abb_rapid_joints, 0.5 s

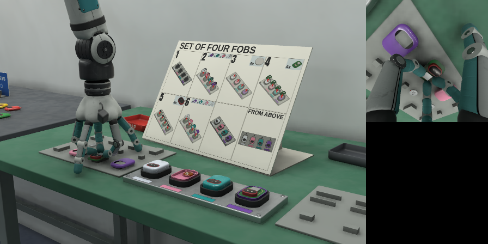R joints 24 45 120 1 15 -98, 447 -169 815, 0 0 -100, 29 96 0, 19, tips 0 -18 133, 94 -31 143, 10 15 133, -10 14 132, -93 -30 143. Torso joints 755. Base. Camera -388 -700 1138, 90 35 -24, 36 -93 -1
MoveAbsJ [23.8,44.6,120.0,1.1,15.2,-97.9], vmax, fine, tool0;
g_MoveTo 19.5;
Set_thumb [0.0,-17.7,132.6];
Set_index [94.2,-30.6,142.7];
Set_middle [10.5,14.6,132.7];
Set_ring [-10.2,14.3,132.4];
Set_little [-93.2,-30.3,143.1];
Set_torso [755.0];
Set_base [0.0,0.0,0.0];

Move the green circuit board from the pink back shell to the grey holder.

MoveAbsJ [24.1,42.7,120.8,1.1,16.4,-98.1], vmax, fine, tool0;
g_MoveTo 22.7;
Set_thumb [0.0,-19.5,132.8];
Set_index [97.1,-31.6,140.8];
Set_middle [11.4,15.5,132.7];
Set_ring [-10.5,14.7,132.4];
Set_little [-96.1,-31.2,141.1];
Set_base [-0.2,0.0,0.0];
